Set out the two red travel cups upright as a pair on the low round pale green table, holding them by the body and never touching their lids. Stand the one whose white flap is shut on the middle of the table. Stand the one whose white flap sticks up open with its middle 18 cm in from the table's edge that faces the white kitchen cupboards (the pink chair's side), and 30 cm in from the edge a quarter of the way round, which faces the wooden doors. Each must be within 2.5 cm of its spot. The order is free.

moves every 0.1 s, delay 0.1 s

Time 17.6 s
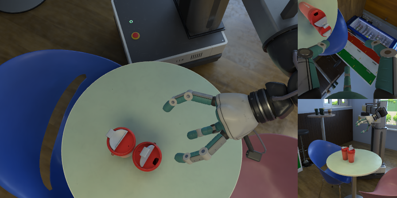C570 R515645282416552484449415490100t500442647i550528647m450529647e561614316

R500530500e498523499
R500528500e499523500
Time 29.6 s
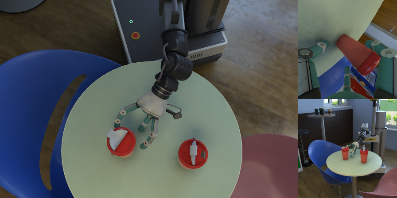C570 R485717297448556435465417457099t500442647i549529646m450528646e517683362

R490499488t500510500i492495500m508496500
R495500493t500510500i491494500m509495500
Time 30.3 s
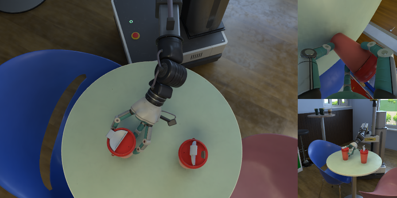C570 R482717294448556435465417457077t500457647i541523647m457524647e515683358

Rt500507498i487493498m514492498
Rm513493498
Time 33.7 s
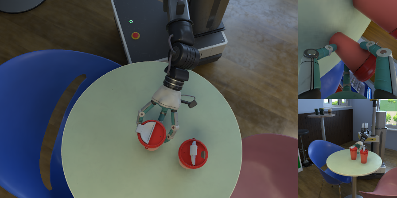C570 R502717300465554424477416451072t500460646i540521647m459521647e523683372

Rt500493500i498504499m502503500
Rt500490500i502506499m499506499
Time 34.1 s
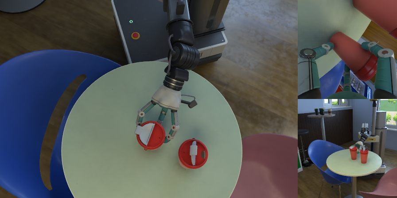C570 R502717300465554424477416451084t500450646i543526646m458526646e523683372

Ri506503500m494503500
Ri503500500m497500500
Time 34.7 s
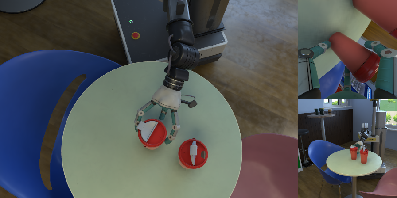C570 R502717300465554424477416451094t500445646i548528646m452528646e523683372

hold
hold
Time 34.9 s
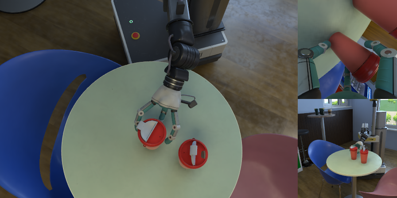C570 R502717300465554424477416451094t500445646i548527646m452528646e523683372

hold
R502500506t500497500i502502500m497501500
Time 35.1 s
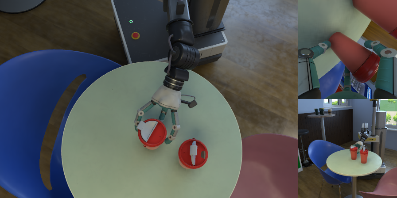C570 R502717300465554424477416451094t500445646i548528646m452528646e523683372

R505500513
R509500520t500497500
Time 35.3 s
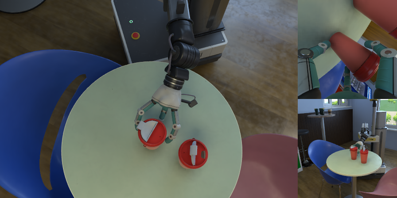C570 R503717303465554424477416451098t500443646i549529646m451528646e524683374

R511500524
R511500525
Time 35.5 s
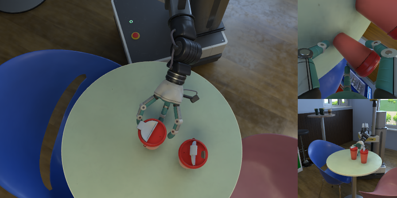C570 R506717309465554424477416451100t500442646i550529646m450528646e525683379

R509500523
R508500518
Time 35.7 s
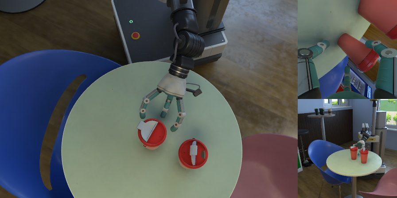C570 R508717312465554424477416451100t500442646i550529646m450528646e527683384

R506500513
R503500508
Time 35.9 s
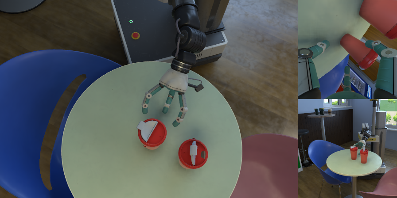C570 R509717315465554424477416451100t500442646i550529646m450528646e528683387

R501500504
hold
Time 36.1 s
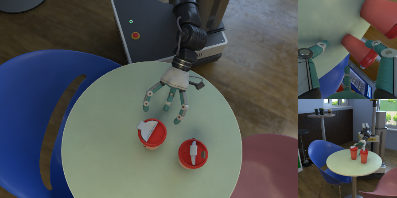C570 R509717316465554424477416451100t500442646i550529646m450528646e528683388

hold
R500500500
hold
R500499500
R500495500e500494500
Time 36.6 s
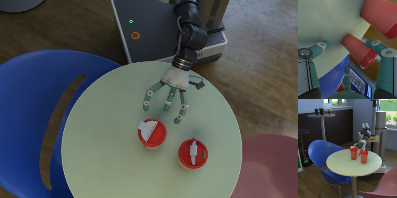C570 R509717316465554424477416451100t500442646i550529646m450528646e528683388

R500488500e500487500
R500479501e500481501
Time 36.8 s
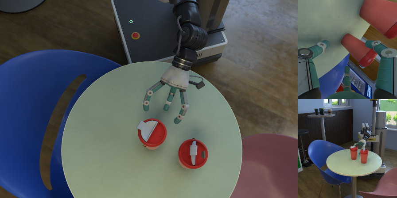C570 R509715316465554424477416451100t500442646i550529646m450528646e528681388

R500473501e500477502
R500470500e500476502
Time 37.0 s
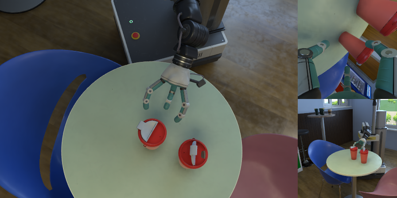C570 R509708316465554423478416451100t500442646i550529646m450528646e528676388

R500472500501500499500e500476501
R500474500e500477500
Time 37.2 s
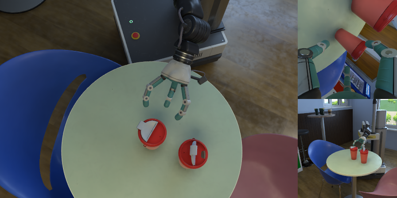C570 R509704316465553423478415452100t500442646i550529646m450528646e528671388

R500474500e500477500
R500476500e500477499
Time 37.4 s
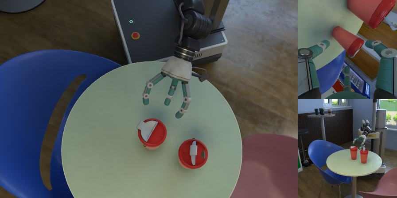C570 R509699316465553423477415452100t500442646i550529646m450528646e528666388

R500481500e499478498
R500489500e500487498
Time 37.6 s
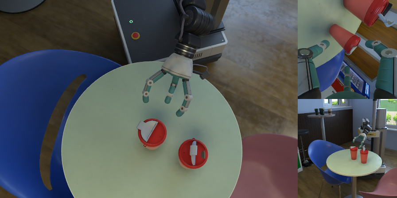C570 R510694316465555424477416450100t500442646i550529646m450528646e528662388

hold
hold
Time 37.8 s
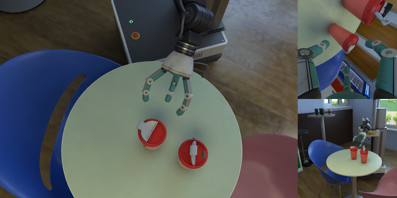C570 R510694316465555424477416450100t500442646i550529646m450528646e528660388

hold
hold
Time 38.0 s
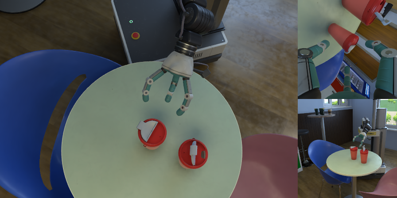C570 R510694316465555424477416450100t500442646i550529646m450528646e528661388

hold
hold
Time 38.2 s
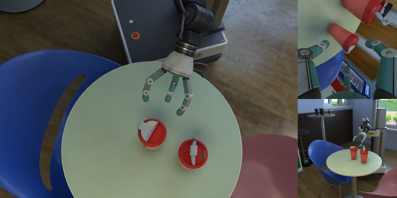C570 R510694316465555424477416450100t500442646i550529646m450528646e528661388

hold
hold
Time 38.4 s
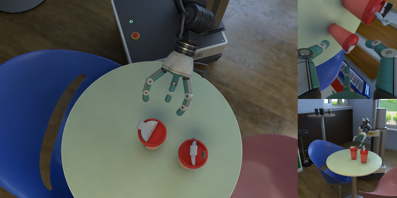C570 R510694316465555424477416450100t500442646i550529646m450528646e528661388

hold
hold
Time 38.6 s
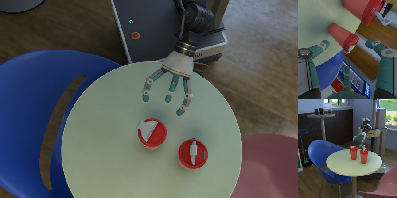C570 R510694316465555424477416450100t500442646i550529646m450528646e528661388

done
